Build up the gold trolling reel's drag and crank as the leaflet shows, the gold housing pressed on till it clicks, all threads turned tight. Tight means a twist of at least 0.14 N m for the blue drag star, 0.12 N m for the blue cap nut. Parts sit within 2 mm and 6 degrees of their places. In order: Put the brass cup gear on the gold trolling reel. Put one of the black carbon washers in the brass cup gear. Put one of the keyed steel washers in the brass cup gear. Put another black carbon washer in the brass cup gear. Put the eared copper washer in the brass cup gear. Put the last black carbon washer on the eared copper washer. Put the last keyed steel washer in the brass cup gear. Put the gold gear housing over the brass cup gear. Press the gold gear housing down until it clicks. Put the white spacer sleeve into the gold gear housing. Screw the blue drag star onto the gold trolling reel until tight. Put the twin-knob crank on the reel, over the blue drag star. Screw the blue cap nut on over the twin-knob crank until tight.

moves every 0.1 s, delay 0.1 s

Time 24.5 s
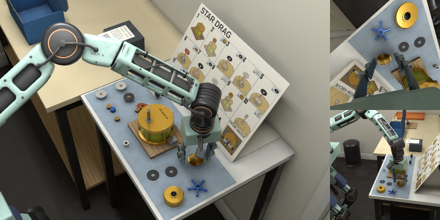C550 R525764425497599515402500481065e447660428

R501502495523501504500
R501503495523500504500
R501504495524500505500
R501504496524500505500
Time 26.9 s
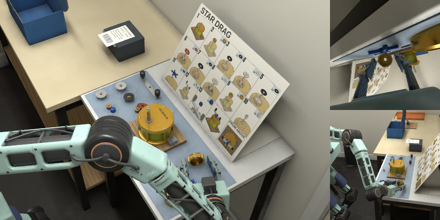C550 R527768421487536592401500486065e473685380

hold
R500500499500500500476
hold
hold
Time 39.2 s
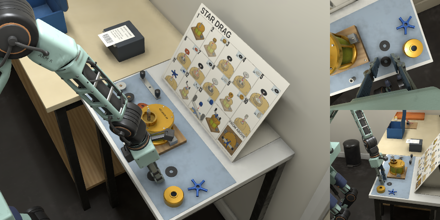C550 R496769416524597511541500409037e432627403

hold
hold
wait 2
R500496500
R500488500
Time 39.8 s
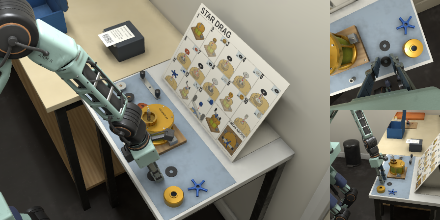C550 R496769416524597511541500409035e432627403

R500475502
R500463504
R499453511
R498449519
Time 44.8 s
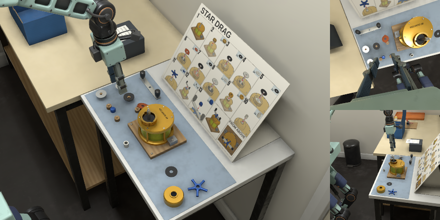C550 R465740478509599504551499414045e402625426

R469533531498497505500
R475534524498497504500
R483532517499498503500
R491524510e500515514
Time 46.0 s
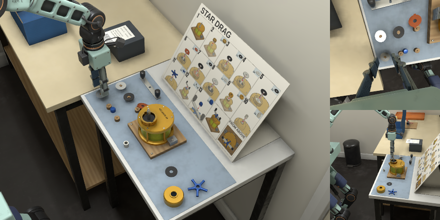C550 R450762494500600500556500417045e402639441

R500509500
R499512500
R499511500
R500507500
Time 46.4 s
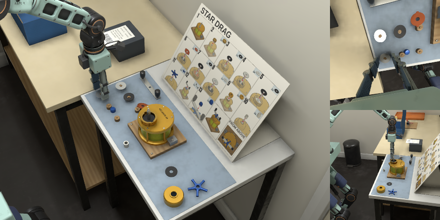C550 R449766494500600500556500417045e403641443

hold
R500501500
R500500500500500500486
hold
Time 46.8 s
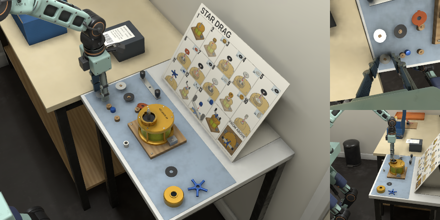C550 R450767494500600500556500417045e403642443

hold
hold
hold
hold
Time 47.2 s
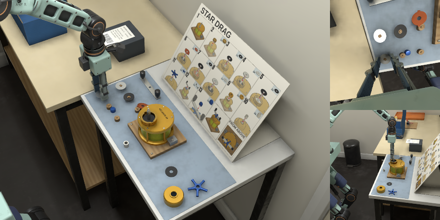C550 R450767494500600500556500417035e403642443

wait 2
R500495500
R501488499
R506478493500504500500
R514472485500509500500
R524469476500515500500
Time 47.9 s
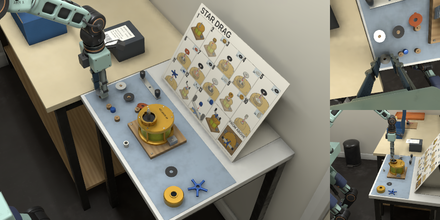C550 R451762493500600500554500416035e403639441

R531469468500520500500
R535470464500524500500
R536471463499526500500
R535473463499526500500
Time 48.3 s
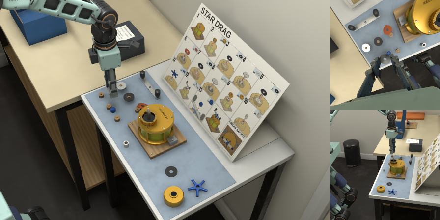C550 R463749480501600501529501404035e405632432

R536474463500526500500e506493490
R537474462500526500500e508496491
R536476464499524500500
R533480466499519500500
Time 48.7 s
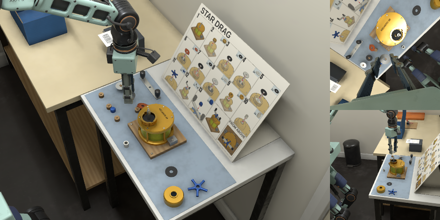C550 R478737464500600501490501401035e408628427

R527486472500513500500
R519494480500508500500
R511500489499505499500
R505503496
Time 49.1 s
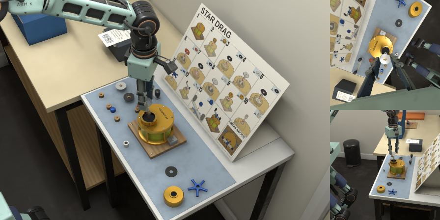C550 R490731451500600501468501405035e413628424

R501501499
hold
hold
R499504500
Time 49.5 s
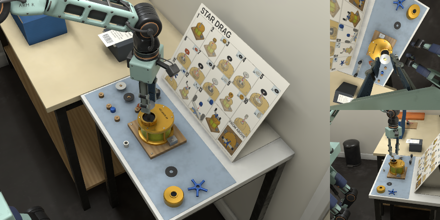C550 R491731450501600500466500406035e413628424

R499509500
R500513501
R501514501
R500513500
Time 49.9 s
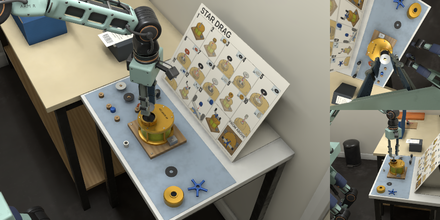C550 R491735450501600499466500406035e414629425

R500510500
hold
hold
hold
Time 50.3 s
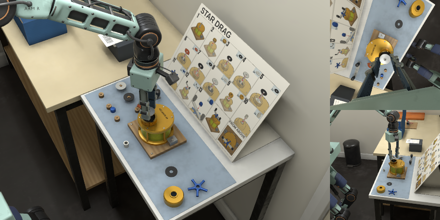C550 R491739450501600500466500406035e415631426

R500504500
R500508500
R500511500
R500510500500500500510
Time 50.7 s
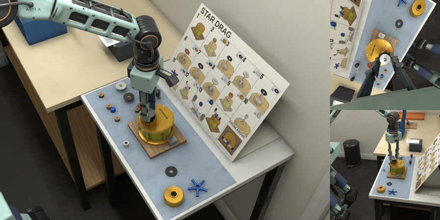C550 R491741450501600500466500406035e415631426

R500505500500500500509
R500501500
hold
hold
hold
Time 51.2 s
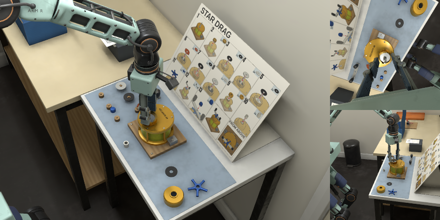C550 R491743450501600499466500406045e416632427

R500496500
R501492499500499500500
R504492493500497500500
R509494484500494499500
R516496472499489496500
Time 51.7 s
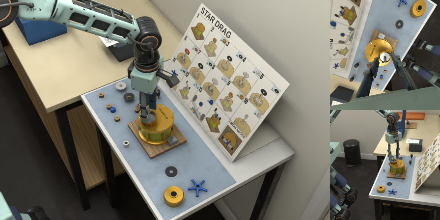C550 R492741449501600500468500405045e416631426

R522497463499483494500
R527504456499477492500e508492482
R528514455499473490500
R523528462500471490500
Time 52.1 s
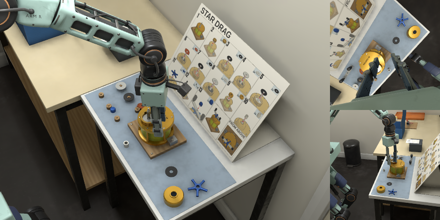C550 R501740434509600500492501400045e419628419

R518539470501472490500
R512543482502477492500
R506538491502483494500
R502529496501490496500
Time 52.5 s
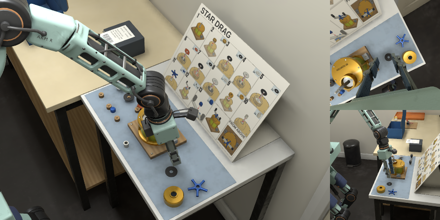C550 R509755421521597507531500405045e429628410

R500517500500495498500
R499509501500498499500
hold
hold
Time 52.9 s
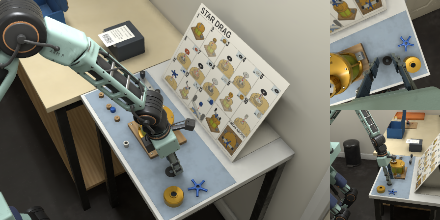C550 R509764420524597510541500409045e434630407

hold
R500500499
R500500497
hold
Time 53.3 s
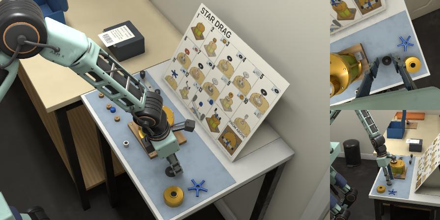C550 R509764420524597510541500409045e435630406

hold
hold
R500502500
R500505500
R500509500
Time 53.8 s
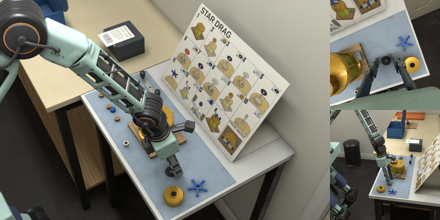C550 R509765419524597510541500409045e435630406

R500511500
R500510500
R500507500
hold
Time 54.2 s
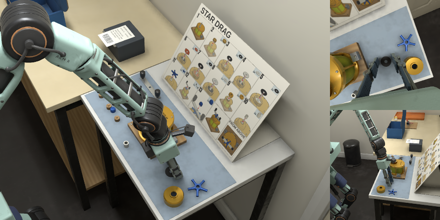C550 R509769419524597510541500409045e437632406

hold
R500502500500499500490
R500502500500499500490
R500502500500500500488
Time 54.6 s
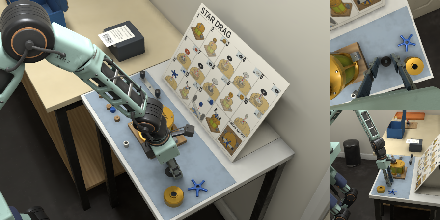C550 R509769419524596511542500409040e438632406

hold
hold
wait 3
R500496500
R500488500
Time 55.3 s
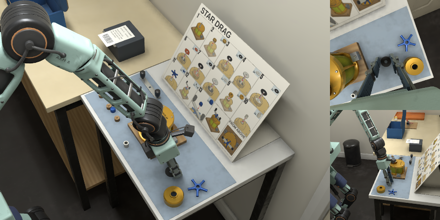C550 R509769419524596511541500409035e438632406

R499474502
R497462506
R493453513
R489451520
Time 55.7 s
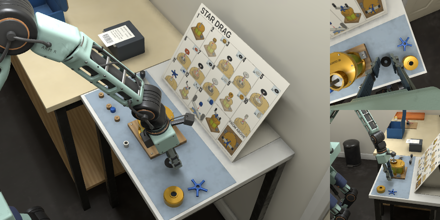C550 R508756421524596511541500409035e431627405

R484453529
R481458536500500501500
R479463541
R478469542
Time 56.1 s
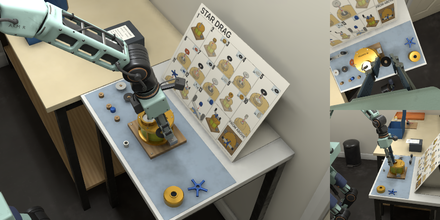C550 R501736434524596511541500409035e416620406

R480480539
R483491531e487500510
R490501520
R495507510
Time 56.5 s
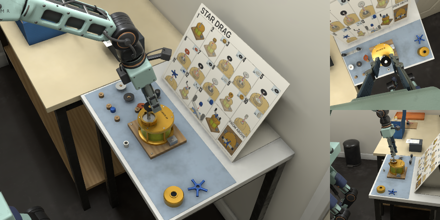C550 R493729450524597511541500409035e407618409

R499507503
hold
hold
hold
R500504500
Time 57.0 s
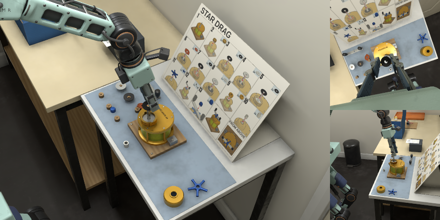C550 R493731451524597511541500409035e407619411

R500507500
R500511500
R500513500
R500512500
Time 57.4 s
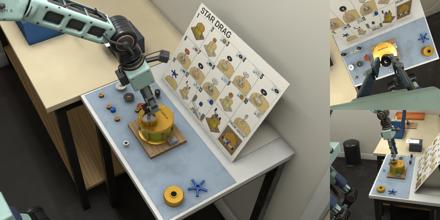C550 R493734451524597511541500409035e408620412

R500508500
R500504499
R500502500
hold
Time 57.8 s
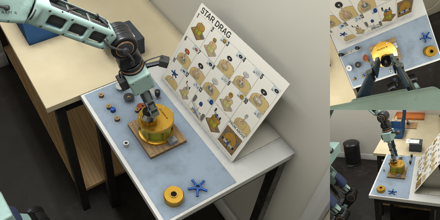C550 R493737451524597511541500409035e409621413

hold
R500502500
R500505500
R500509500
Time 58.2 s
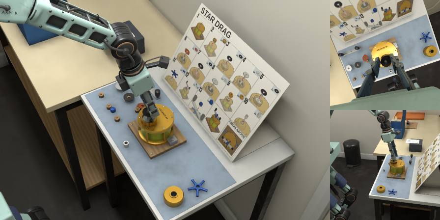C550 R493738451524597511541500409035e410621413

R500511500
R500510500
R500506500500500500510
R500502500
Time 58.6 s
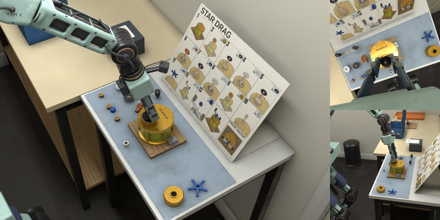C550 R493742451524597511541500409035e411622415

hold
R500500500
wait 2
R500494500
R500486501500499500500
